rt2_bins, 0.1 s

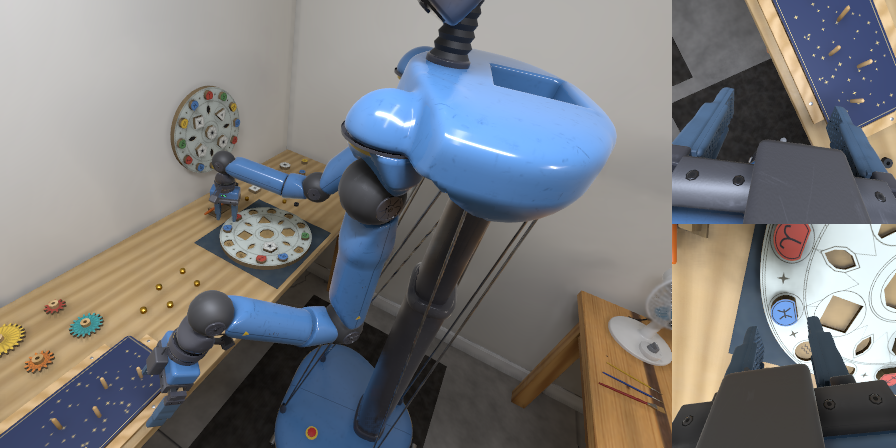R 617 -154 83, 0 0 -100, -94 -34 0, 45. L 356 488 187, 36 38 -85, 72 -70 0, 94. Base. Camera 26 706 880, 17 -78 -61, -94 -32 15

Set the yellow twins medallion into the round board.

0 128 128 128 128 128 128 132 128 128 128 128 128 128 0 129 121 128
